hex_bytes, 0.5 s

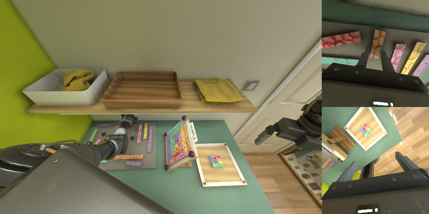R 421 373 176, 0 100 0, 91 0 -41, 110. L -249 796 567, 0 100 0, 100 0 -9, 35. Base. Head 24 44. Camera 827, 0 69 72, 100 0 0

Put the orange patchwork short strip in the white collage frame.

8008008008008008000007FE80180A7FF7FD7E4D00800800800800800
